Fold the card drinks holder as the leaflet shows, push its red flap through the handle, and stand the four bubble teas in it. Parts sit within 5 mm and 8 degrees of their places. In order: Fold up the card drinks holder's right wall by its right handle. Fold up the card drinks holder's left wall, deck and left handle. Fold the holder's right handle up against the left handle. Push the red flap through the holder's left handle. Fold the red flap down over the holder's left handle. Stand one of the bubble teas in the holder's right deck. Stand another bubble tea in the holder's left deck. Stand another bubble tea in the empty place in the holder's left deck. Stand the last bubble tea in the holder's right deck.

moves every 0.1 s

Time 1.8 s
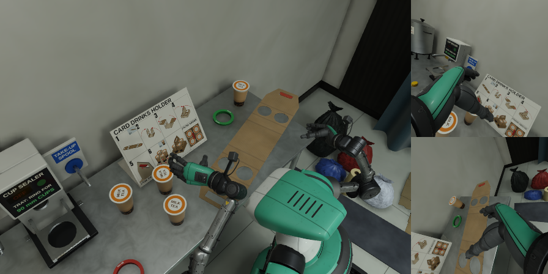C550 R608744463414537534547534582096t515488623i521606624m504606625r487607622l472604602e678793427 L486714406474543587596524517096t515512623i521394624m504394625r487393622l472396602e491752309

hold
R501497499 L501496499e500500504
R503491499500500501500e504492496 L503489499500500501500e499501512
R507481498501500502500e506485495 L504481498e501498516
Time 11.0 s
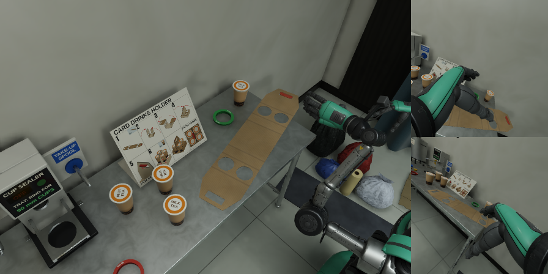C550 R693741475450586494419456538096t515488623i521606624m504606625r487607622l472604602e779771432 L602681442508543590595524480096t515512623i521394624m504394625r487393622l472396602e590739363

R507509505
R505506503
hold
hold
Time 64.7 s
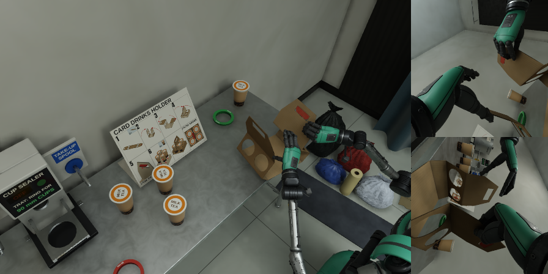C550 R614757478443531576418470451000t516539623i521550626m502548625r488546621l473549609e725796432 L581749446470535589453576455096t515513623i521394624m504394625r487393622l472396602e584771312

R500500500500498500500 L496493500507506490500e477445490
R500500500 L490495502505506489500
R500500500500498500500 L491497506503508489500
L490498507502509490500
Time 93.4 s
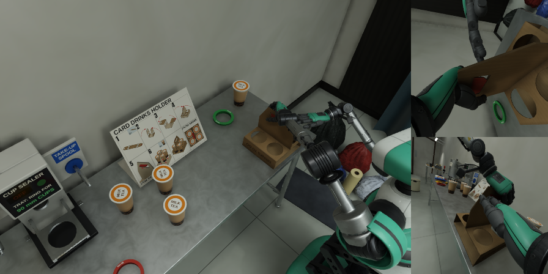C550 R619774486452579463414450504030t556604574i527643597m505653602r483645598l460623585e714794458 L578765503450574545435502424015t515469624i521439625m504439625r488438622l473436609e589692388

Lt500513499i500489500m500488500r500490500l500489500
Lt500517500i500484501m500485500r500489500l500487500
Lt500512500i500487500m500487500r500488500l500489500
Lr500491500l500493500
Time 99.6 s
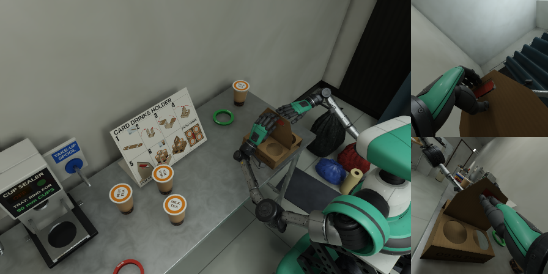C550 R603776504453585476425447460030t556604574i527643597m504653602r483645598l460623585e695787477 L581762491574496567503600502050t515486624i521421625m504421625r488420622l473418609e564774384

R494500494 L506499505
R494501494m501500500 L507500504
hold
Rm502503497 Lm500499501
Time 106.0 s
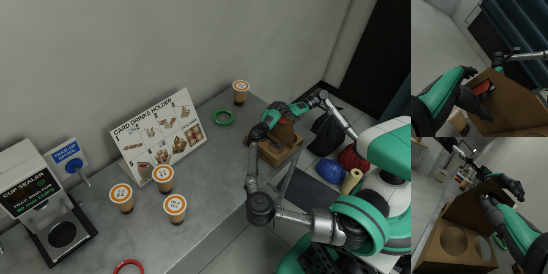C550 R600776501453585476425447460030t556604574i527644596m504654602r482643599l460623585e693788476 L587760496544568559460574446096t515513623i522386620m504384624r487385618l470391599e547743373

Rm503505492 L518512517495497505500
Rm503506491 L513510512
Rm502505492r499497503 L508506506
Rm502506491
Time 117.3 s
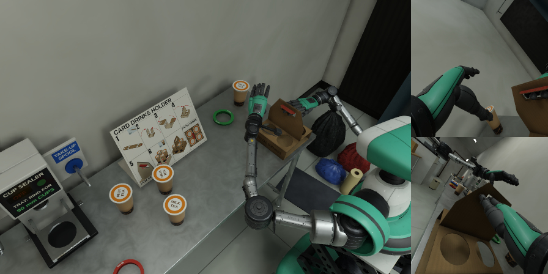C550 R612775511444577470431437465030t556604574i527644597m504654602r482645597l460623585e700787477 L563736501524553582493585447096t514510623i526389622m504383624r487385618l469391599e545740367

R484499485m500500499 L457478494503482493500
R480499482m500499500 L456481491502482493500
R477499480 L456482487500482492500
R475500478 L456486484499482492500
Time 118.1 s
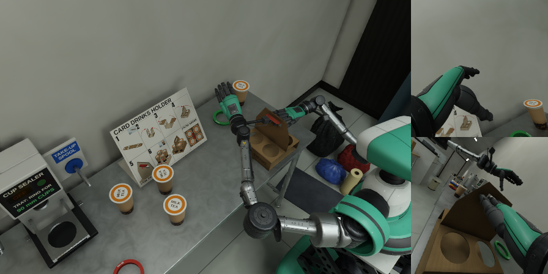C550 R591775494444578470431437465029t556604574i527644597m504653602r482645597l460623585e691791473 L526725490493553584539579453096t514511623i526389622m504383624r487385618l469391599e544727354

R469499473 L466502469490486490500e505466478
R469499473501500501500m500499501e490501495 L470505467489488489500e508466479
R470499474m500502499e483502493 L476506464488490489500
R471500475 L480509462486492489500
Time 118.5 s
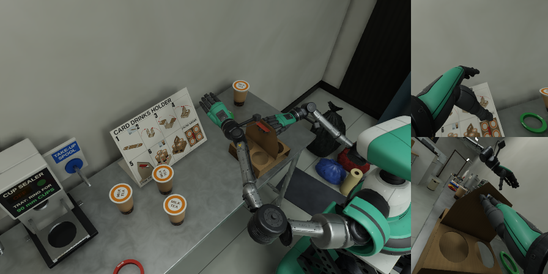C550 R578775483444578471431437465029t556604574i527644597m504652603r482645597l460623585e684791470 L512727476488567573558564451096t514511623i526389622m504383624r487385618l469391599e547714345

R471499476 L487509461485495488500e509482478
R474500477 L493510460484497488500e507491478
R477500479e490497498 L502511460484501488500e505500477
R479500482e494494504 L508509459484504489500
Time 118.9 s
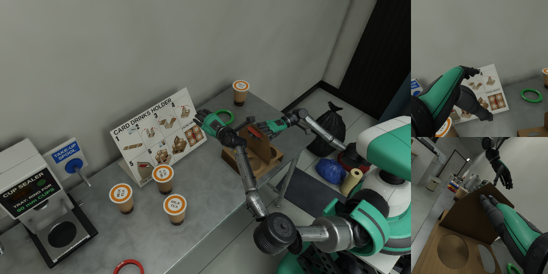C550 R567775473444577470431437465030t556604574i527644597m504654602r482645597l460623585e677791468 L509732458497582557570542442096t514511623i526389622m504383624r487385618l469391599e550710335

R483500486e495495504 L514507459484506489500
R486500488e496496503 L518505459484508489500
R490501491e499496504 L521502459485511490500
R494502494e501497504 L523500459487513491500
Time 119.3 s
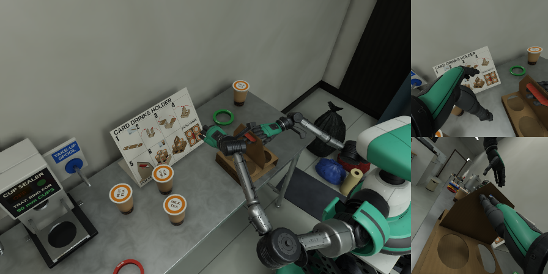C550 R560775468444577470431437465030t556604574i527644597m504654602r482645597l460623585e675788470 L516735440515592537567517428096t514511623i526389622m504383624r487385618l469391599e551713326

R498503497e502499502 L525499459488514492500e502513484
R500503500 L525497462489514494500
L516497476492509496500
L506498491
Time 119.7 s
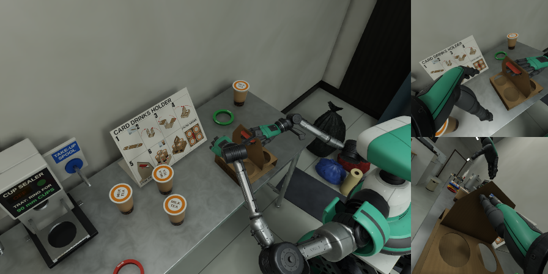C550 R560776467444577470431437465030t556604574i527644597m504654602r482645597l460623585e675788471 L525734425528594520555501416096t514511623i526389622m504383624r487385618l469391599e553717320

R500500500
hold
hold
hold
hold
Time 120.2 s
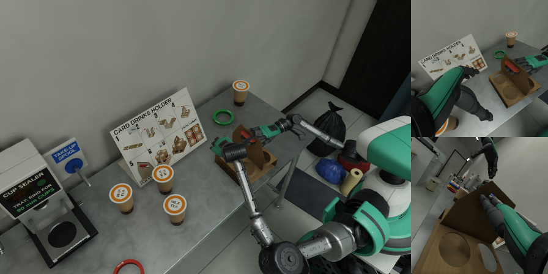C550 R560776467444577470431437465030t556604574i527644597m504654602r482645597l460623585e675788471 L526734424529594518554500416096t514511623i526389622m504383624r487385618l469391599e553717320

R500499500
L499500499
hold
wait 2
R503499501
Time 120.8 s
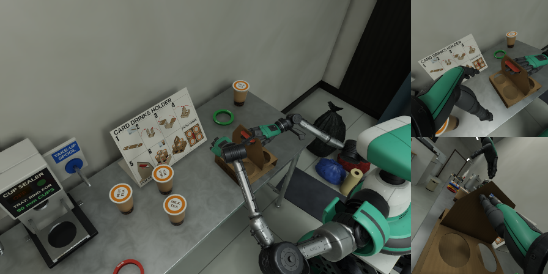C550 R559776467444577470431437465030t556604574i527644597m504654602r482645597l460623585e675788471 L525734424529594518554500416096t514511623i526389622m504383624r487385618l469391599e553717320

R505499503
R507500505
R509500505
R510499506
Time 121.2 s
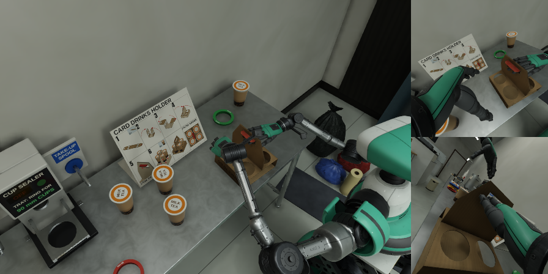C550 R562776469444577470431437465030t556604574i527644597m504654602r482645597l460623585e678788471 L525734424529594518554500416096t514511623i526389622m504383624r487385618l469391599e553717320

R511498507
R511499507
R512499507
R513499508
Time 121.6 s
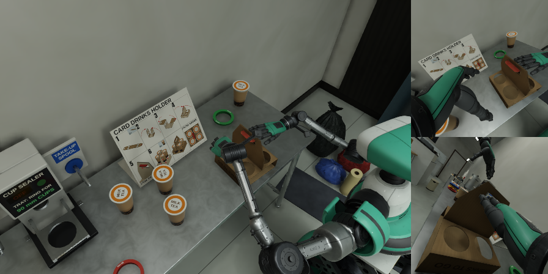C550 R567776472444577471431437465030t556604574i527644597m504654602r482645597l460623585e681789472 L525734424529594518554500416096t514511623i526389622m504383624r487385618l469391599e553717320

R515500510
R518500512
R520499513
R514499508
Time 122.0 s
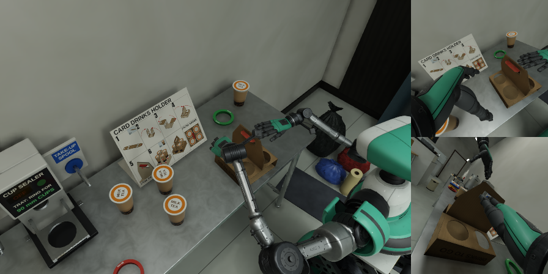C550 R574776477444577471431437465030t556604574i527644597m504654602r482645597l460623585e687789473 L525734424529594518554500416096t514511623i526389622m504383624r487385618l469391599e553717320

hold
R500500500
L500500500
R502500500500501499500
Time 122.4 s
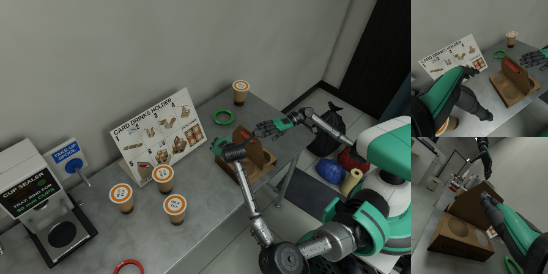C550 R575776478444577471431437465030t556604574i527644597m504654602r482645597l460623585e688789473 L525734424529594519554500416096t514511623i526389622m504383624r487385618l469391599e553717320

R514499501501505494500
R527499502503509489500
R531500502504511487500
R529502502504511486500
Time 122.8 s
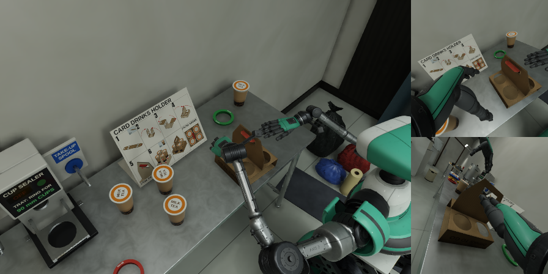C550 R584776478452585479420447471030t556604574i527644597m504654602r482645597l460623585e696788476 L525734424529594518554500416096t514511623i526389622m504383624r487385618l469391599e552717320

R524505501503511485500
R519507500503511485500
R515509498503510485500
R512511498504510485500
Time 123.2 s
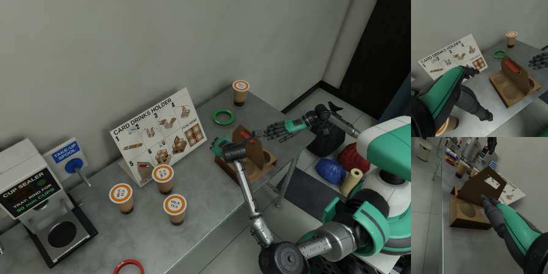C550 R594780479469594489407467483030t556604574i527644597m504654602r482645597l460623585e702785479 L525734424529594518554500416096t514511623i526389622m504383624r487385618l469391599e553717320

R507514497504511486500
R503515496504511486500
R499518494504511485500
R496519495504510486500
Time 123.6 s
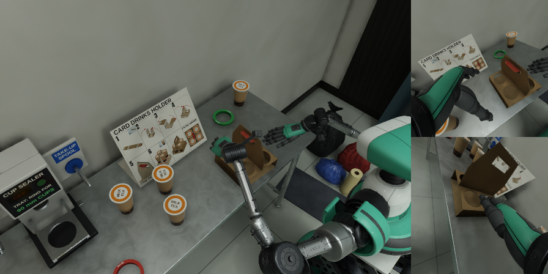C550 R596787477489599498401489497030t556604574i527644597m504654602r482645597l460623585e699783481 L525734424529594518554500416096t514511623i526389622m504383624r487385618l469391599e553717320

R497520496502506492500
R499518498501502497500
R501516500
R501513500 L501499500
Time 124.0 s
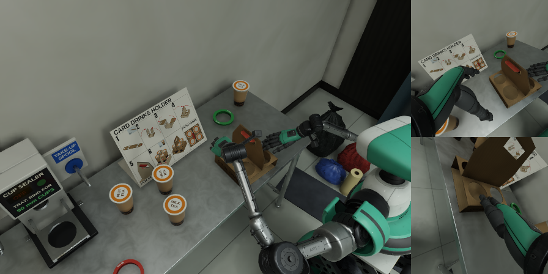C550 R595795477497600500400497503030t556604574i527644597m504655601r482645597l460623585e697784480 L525734424529594518554500416096t514511623i526389622m504383624r487385618l469391599e552717320

R500509499m500501499
R499506499
R498505499
R498503498m500497503
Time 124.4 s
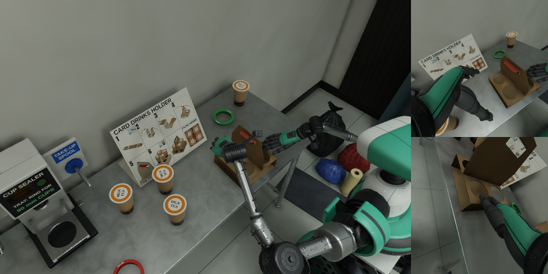C550 R595796476495600501400495503032t556604574i526645595m504658597r482645597l460623585e698785479 L526734424529594519554500416096t514511623i526389622m504383624r487385618l469391599e553717320

Rm500497504
Ri501498502m501496504
Rm501494506
Ri501497503m502494507
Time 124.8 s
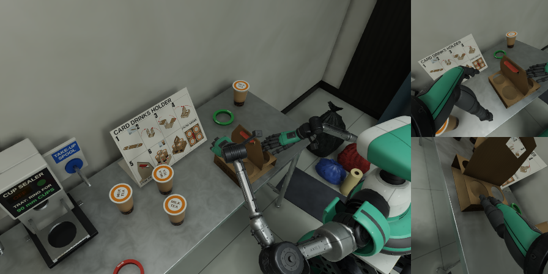C550 R594796476495600500400495503032t556604574i526644595m503657597r482645597l460623585e698785479 L526734424529594518554500416096t514511623i526389622m504383624r487385618l469391599e552717320

R500503500m502492509
R501506500m502491509
R501508499i501498503m502492509
R501508499m502491510
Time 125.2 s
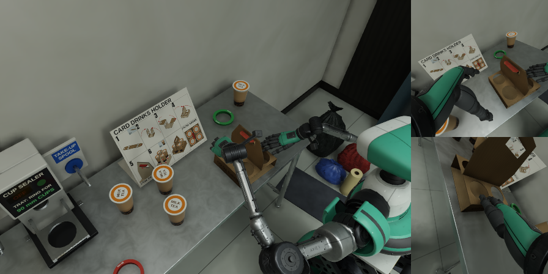C550 R594797476494600501400494503031t556604574i526644596m504656597r482645597l460623585e698785479 L526734424529594519554500416096t514511623i526389622m504383624r487385618l469391599e553717320

R500508498i502497504m502489512
R499507497i502497503m502489512
R498507497
Rm503490512
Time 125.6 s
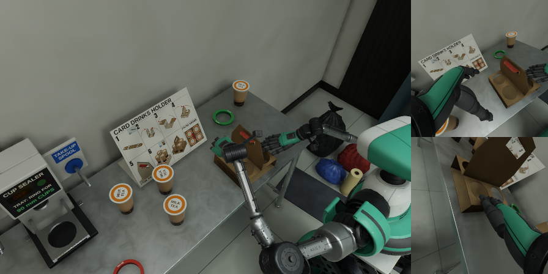C550 R594797476493600501400492504030t556604574i529643597m502656598r482645597l460623585e698785479 L526734424529594519554500416096t514511623i526389622m504383624r487385618l469391599e553717320

Ri499498502m504488513
Rm505489512
R500507499i498499501
Ri498499501
R499507498m506489512
Ri498499501
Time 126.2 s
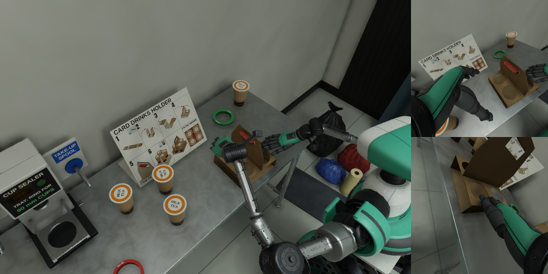C550 R593797475492600501400492504030t556604574i528642598m502655600r482645597l460623585e698786478 L526734424529594519554500416096t514511623i526389622m504383624r487385618l469391599e553717320

R498507497m507488513
R498508497i498499501
Rm507487513
Rm507488513
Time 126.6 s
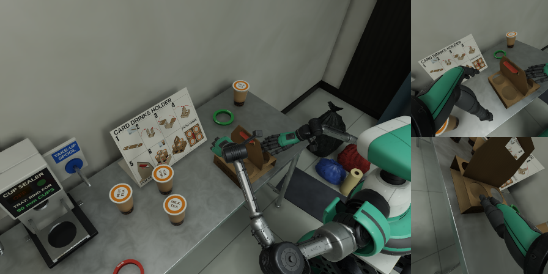C550 R593797475492600501400492504029t556604574i527642598m503655600r482645597l460623585e698786478 L526734424529594519554500416096t514511623i526389622m504383624r487385618l469391599e553717320

Ri499500501
hold
R500507498i499501499m507485514
R500502498i499501499m507484515
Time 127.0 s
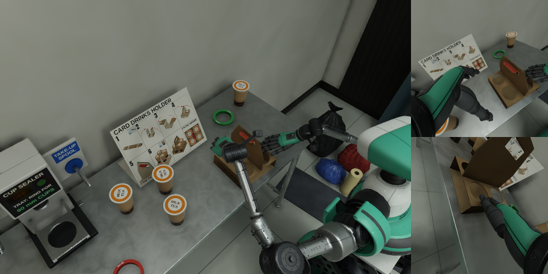C550 R593796475491600501400491504030t556604574i527642598m504655601r482645597l460623585e698786478 L526734424529594519554500416096t514511623i526389622m504383624r487385618l469391599e553717320

R500497499m507485514
R500493498i500501499m507488511
R500490499i501500499m505489509
R502483501m503491508
